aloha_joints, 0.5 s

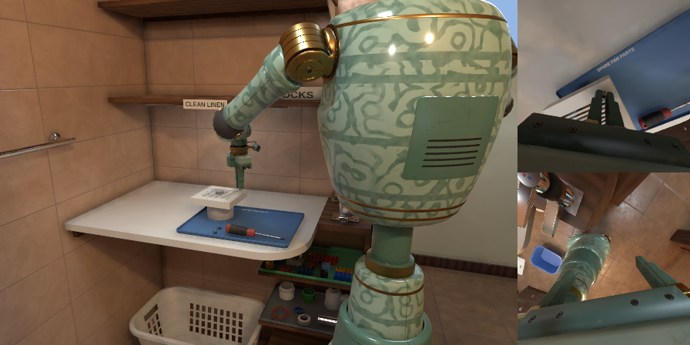R joints 54 49 -89 138 89 -110 113, 239 -169 201, 0 0 -100, 21 -98 0, 110. L joints 48 32 -52 60 83 -96 154, 520 322 115, 1 -1 -100, -96 -28 -1, 8. Torso joints 501. Base. Camera -780 511 514, 95 -19 -26, -20 -98 0
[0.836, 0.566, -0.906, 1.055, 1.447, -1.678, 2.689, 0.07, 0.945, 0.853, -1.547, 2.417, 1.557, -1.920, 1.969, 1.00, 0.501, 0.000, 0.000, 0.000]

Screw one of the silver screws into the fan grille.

[0.834, 0.561, -0.905, 1.044, 1.440, -1.669, 2.681, 0.00, 0.945, 0.853, -1.547, 2.418, 1.557, -1.920, 1.970, 1.00, 0.501, 0.000, 0.000, 0.000]
